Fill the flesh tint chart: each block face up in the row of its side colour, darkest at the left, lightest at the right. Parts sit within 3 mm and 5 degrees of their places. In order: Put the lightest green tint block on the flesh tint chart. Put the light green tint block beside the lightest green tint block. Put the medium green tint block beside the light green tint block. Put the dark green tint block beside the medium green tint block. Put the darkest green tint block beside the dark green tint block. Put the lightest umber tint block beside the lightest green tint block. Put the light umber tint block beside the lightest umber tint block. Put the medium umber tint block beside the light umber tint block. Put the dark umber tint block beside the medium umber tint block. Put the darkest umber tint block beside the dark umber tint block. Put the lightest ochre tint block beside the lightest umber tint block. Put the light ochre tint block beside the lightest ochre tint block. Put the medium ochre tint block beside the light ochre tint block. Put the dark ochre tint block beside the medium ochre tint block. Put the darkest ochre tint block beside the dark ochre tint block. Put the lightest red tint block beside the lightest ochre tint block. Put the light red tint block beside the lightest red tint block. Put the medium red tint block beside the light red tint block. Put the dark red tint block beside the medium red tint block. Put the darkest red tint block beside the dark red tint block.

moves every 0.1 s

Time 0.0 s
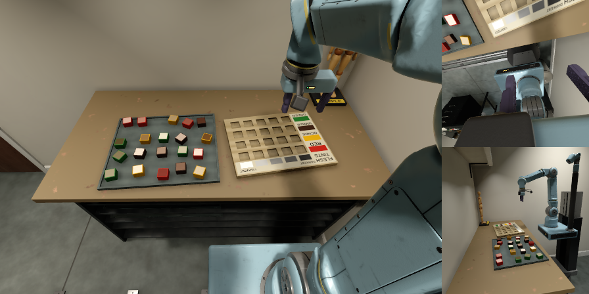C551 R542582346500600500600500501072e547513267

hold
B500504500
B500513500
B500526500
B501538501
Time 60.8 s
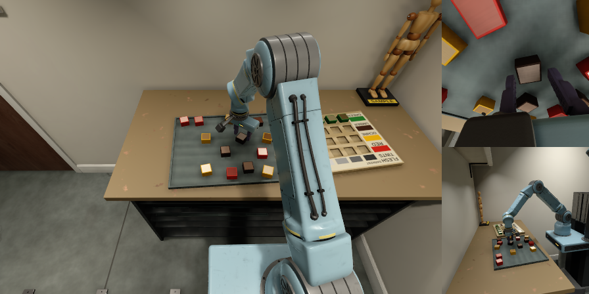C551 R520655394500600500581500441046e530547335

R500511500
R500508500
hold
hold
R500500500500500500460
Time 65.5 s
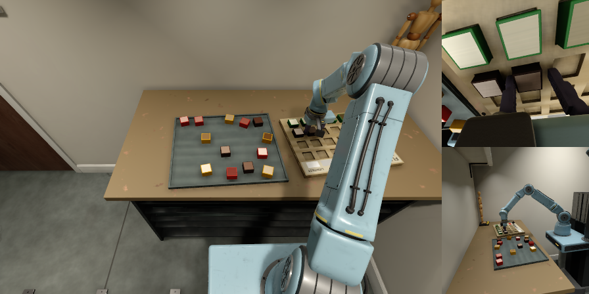C551 R591657397501600500599499514046e577552336

R498491500
R498484500
R497478499
R484478495
R467481491
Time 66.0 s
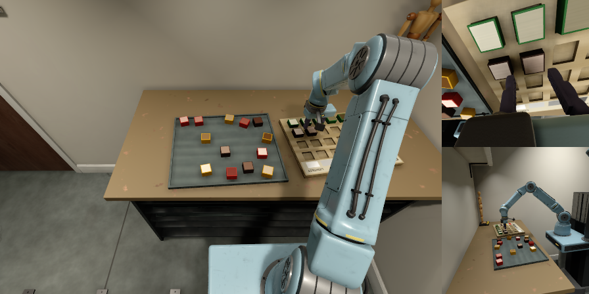C551 R586647395501600500599499514046e574547333

R455488489500501500500
R451494487
R448498486
R449500486
R449500486
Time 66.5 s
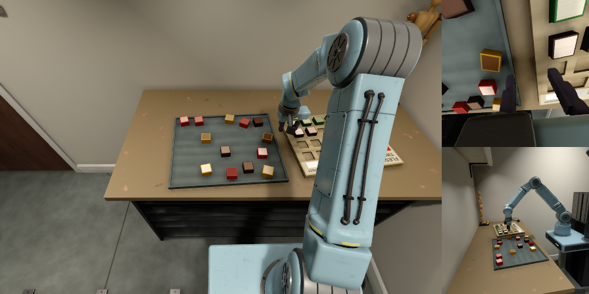C551 R562645389501600500599499513046e560539328

R448500486500501501500
R449500486
R448501486
R448501486
R448500486500501500500
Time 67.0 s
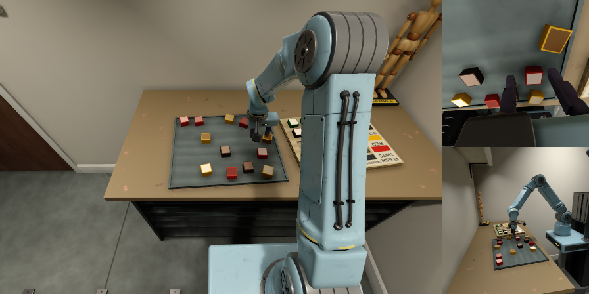C551 R533645382500600500599500512046e545535325

R448501486
R449502486e476500497
R454504487
R461505489
R472507493
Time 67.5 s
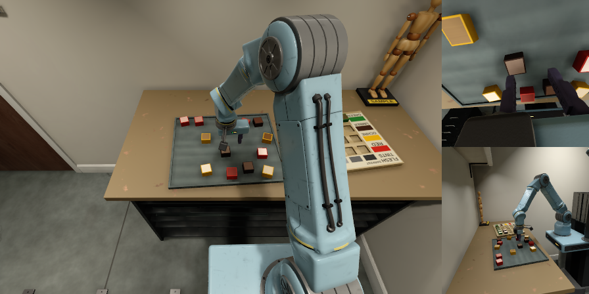C551 R508646375501600500599499511046e531536324

R481508495500501501500
R491505498
R497502499500500500500
hold
hold
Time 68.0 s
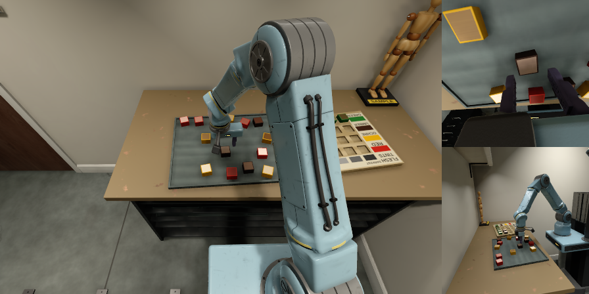C551 R503649373500600500599500510046e528537324

R501509500
R501517500
R500519501
R500516500
R500512500
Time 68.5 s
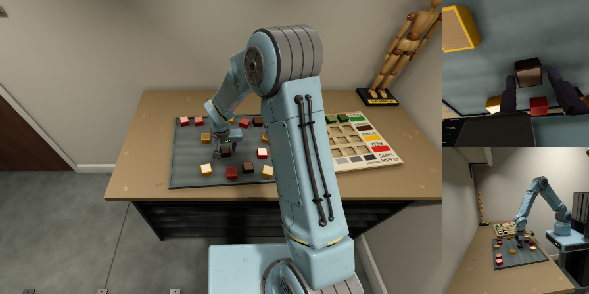C551 R503657373500600500599500510046e526541328

R500507500
R500503500
hold
R500500500500500500460
R500500500500500500460
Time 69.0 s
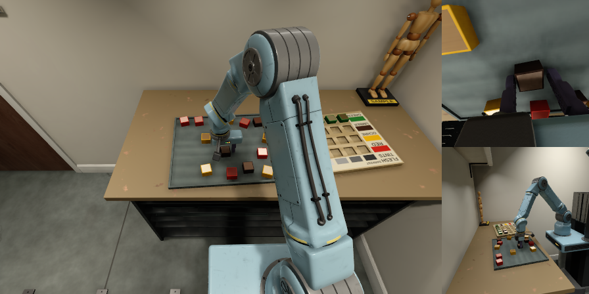C551 R503658374500600500599500510041e526542329

R500500500500500500460
R500500500500500500465
hold
hold
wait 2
R500488500
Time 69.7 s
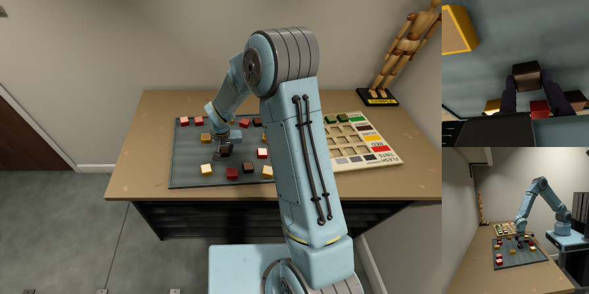C551 R503658374500600500599500510035e526542329

R502477500
R516473503
R531476508
R544483512
R550490513
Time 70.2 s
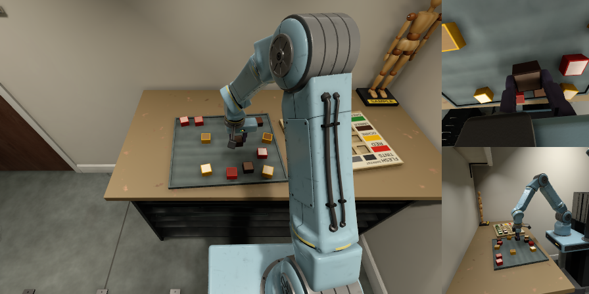C551 R515646376500600500599500510035e535535324

R554495514
R554498513500499500500
R554500514
R554499514
R555499514500500499500
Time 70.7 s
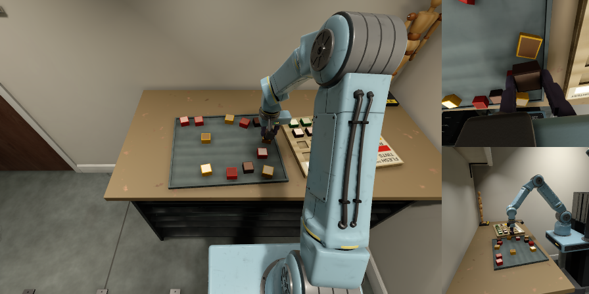C551 R544645384500600500599500511035e551536326

R555499514
R552499514
R553499514500499500500
R554499514
R554499514
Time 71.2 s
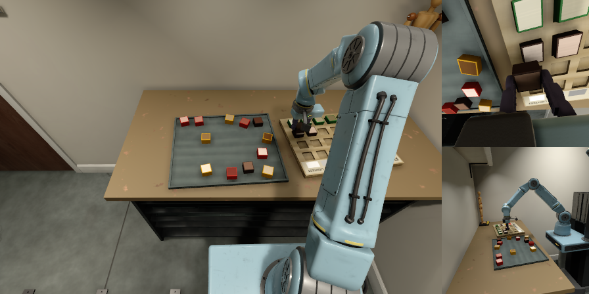C551 R574644391500600500599500512035e567541329

R553499513
R552502513
R549506512500499499500
R541509511
R528511508
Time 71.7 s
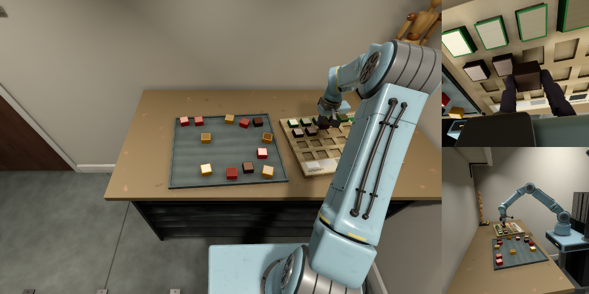C551 R602647398501600500599499513035e581550333

R517512505
R507508502
R502503500
hold
R500500500
R500501500
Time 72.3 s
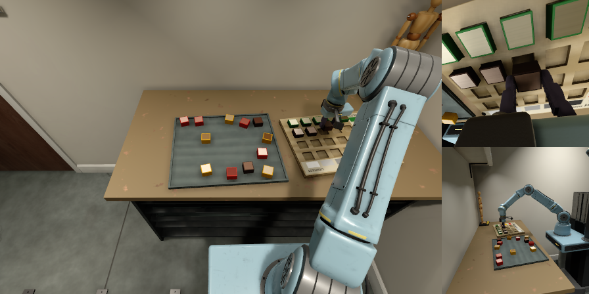C551 R605649399501600500599499513035e583553334

R500506500
R499510500500500501500
R499511500
R500509500
R500508500
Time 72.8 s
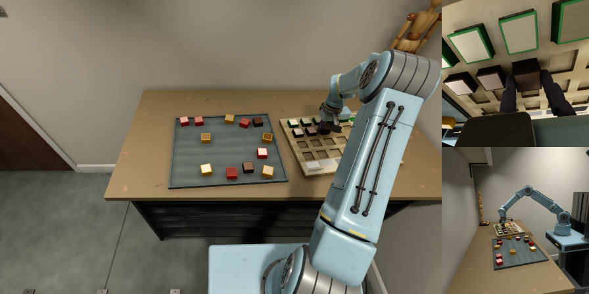C551 R605654399500600500599500513035e584555336

R500507500
R500506500
R500505500500500500511
R500503500
hold
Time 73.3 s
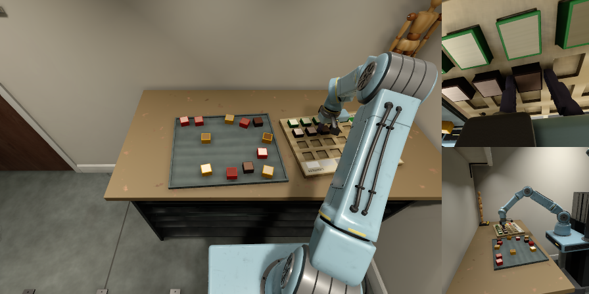C551 R605657399500600500599500513041e585557337

hold
hold
hold
R499496500
R498491500
R498483500
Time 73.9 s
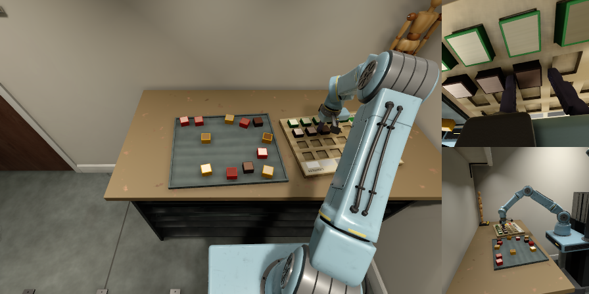C551 R605654399500600500599500513046e584556336

R497478499
R484478491
R469482483
R458487478500501500500
R456494476
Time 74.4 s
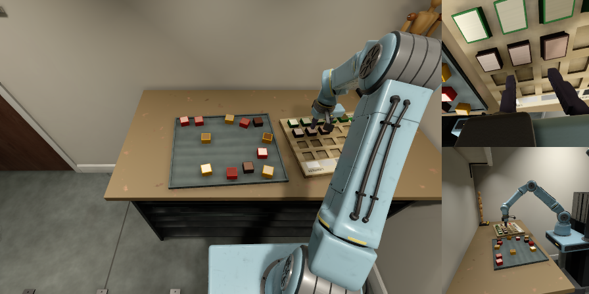C551 R593645393500600500599500513046e577545330

R452498474
R452499474
R453500474
R452500473500501500500
R452500474
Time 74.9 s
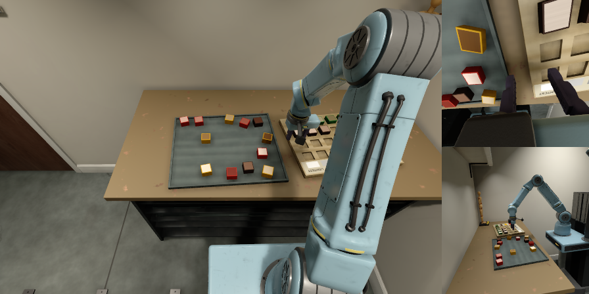C551 R564644377500600500599500511046e562534322

R453500475e479489488
R454501474e479490489
R453500473
R453500475500501500500
R454502475
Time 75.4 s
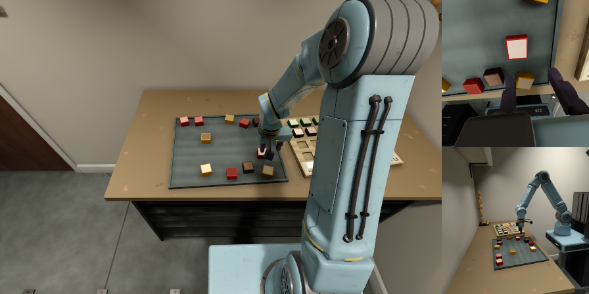C551 R538645363501600501599499510046e549528316

R458504477
R464505481499501501500
R473507486
R483508490
R492505495
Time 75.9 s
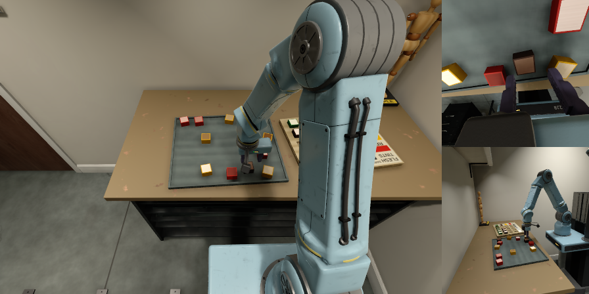C551 R523648355500600500600500509046e539528314

hold
R500500500
hold
R500502501
R500510501
R499518501
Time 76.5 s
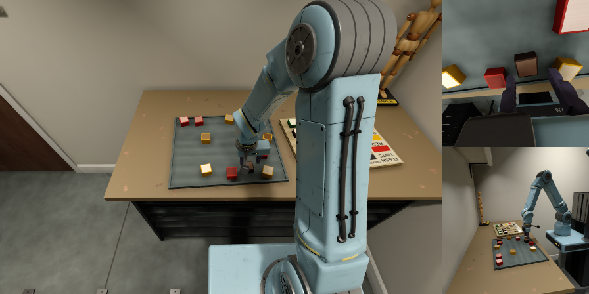C551 R523651355500600500600500509046e538529316

R499519500
R500516500
R500512500
R500508500
hold
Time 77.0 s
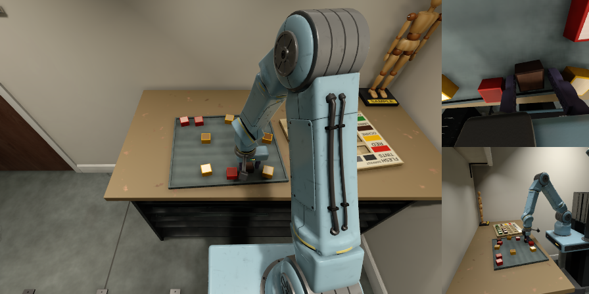C551 R523658355500600500600500509046e536533322

hold
R500500500500500500460
R500500500500500500460
R500500500500500500460
R500500500500500500464
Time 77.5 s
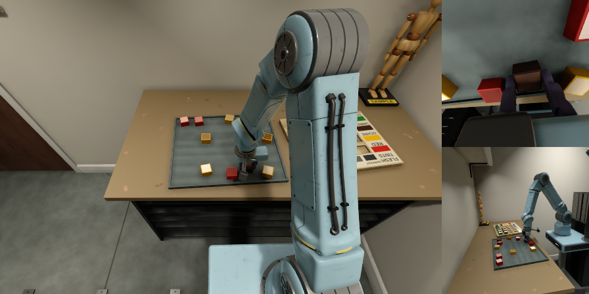C551 R523658355500600500600500509035e536533322

hold
hold
R500488500
R502477502
R515473507
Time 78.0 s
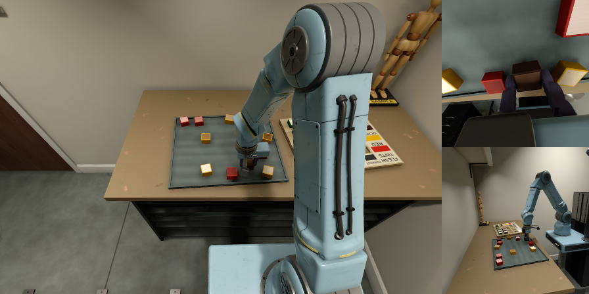C551 R524652356500600500600500509035e537531318

R530476514
R542482520500500500500
R547490523
R550496524500499500500
R550498524
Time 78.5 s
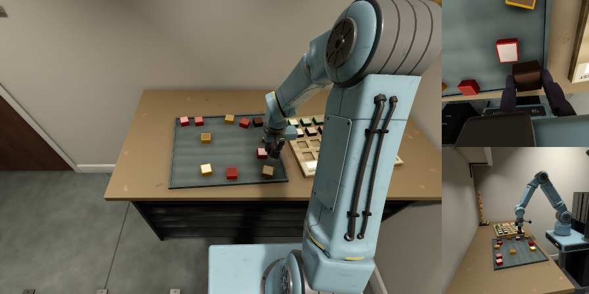C551 R548645367500600500599500510035e552529316

R550499524
R551499525
R551499525500499499500
R551499525
R550499524
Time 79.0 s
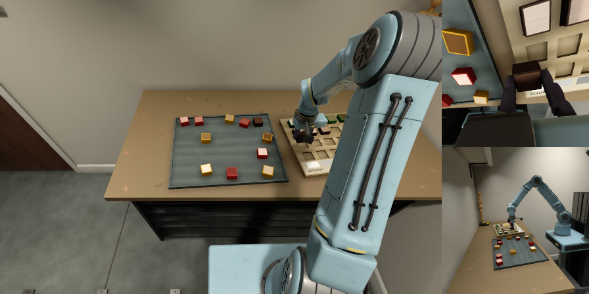C551 R576644380500600499599500512035e566535322

R550499524
R551499525501499500500
R551499524
R551500524
R549502524
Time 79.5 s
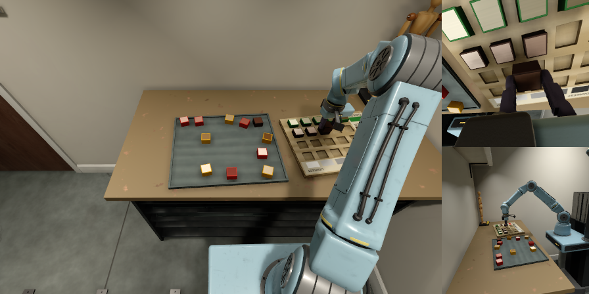C551 R603644393500600500599500513035e581545328

R546505522
R538508518500499500500
R526512513
R515513508
R507508503
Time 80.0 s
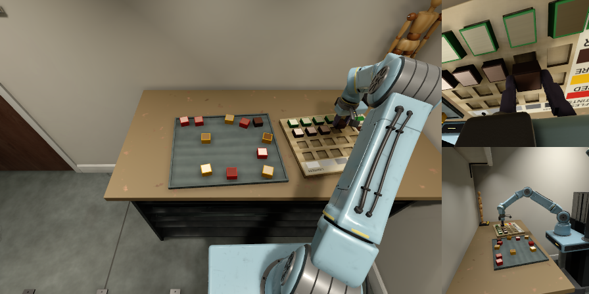C551 R619649400500600500599500513035e591558335

hold
R500500500
hold
R500501500
R499506500
R499512500499500499500
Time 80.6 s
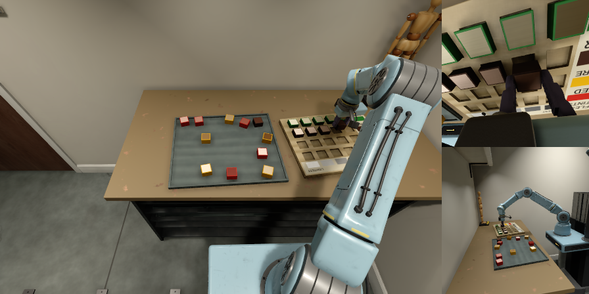C551 R619651401500600500599500513035e591559335

R500513501
R500510501
R500508500
R500507499
R500506500
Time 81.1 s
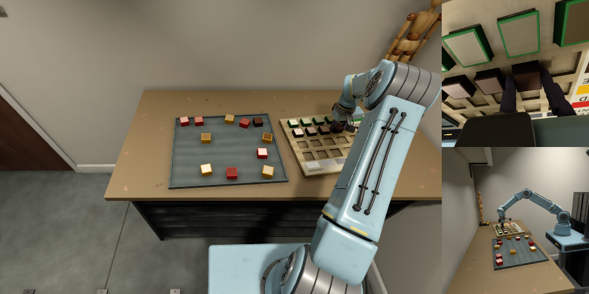C551 R619656401501600499599499514035e591562337

R500506500500500500511
R500502500
hold
hold
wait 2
R499496500
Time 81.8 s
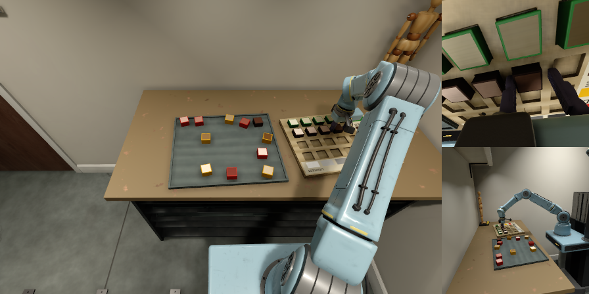C551 R619657400501600499599499514046e591563337

R498491500
R498484500
R496478500
R483477503
R466481505
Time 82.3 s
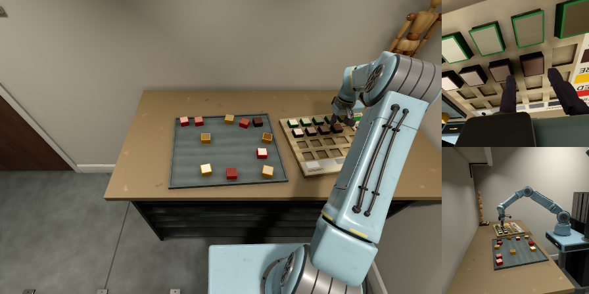C551 R613647401501600499599499513046e588557335

R453488508500499501500
R449494508e477490502
R447498508e476492503
R446500508
R447501508500499500500
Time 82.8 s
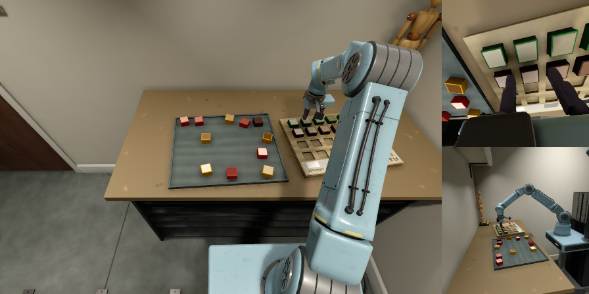C551 R589645405500600499599500514046e575552337

R445500508
R446499508
R448500508
R448502508
R447502508501499500500
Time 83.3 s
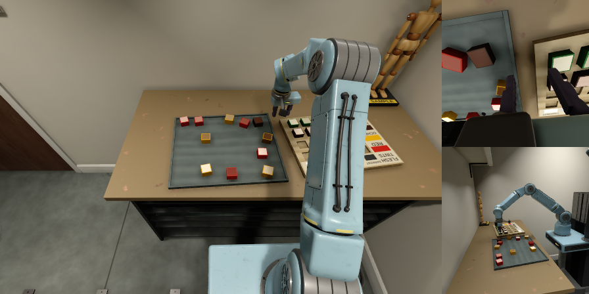C551 R556645410500600499599500515046e559551340

R453503507
R459505506
R471507505
R482508503
R491505501
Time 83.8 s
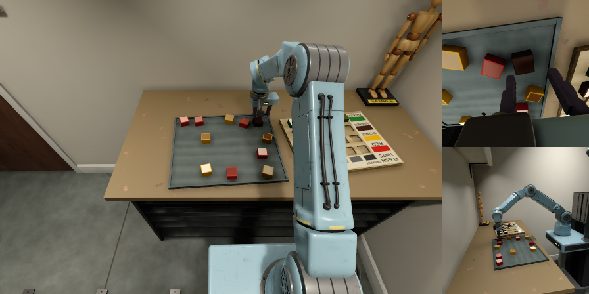C551 R539648413501600500599499516046e548555344

hold
R500500500
hold
R500502500
R499509497500499501500
R499518495
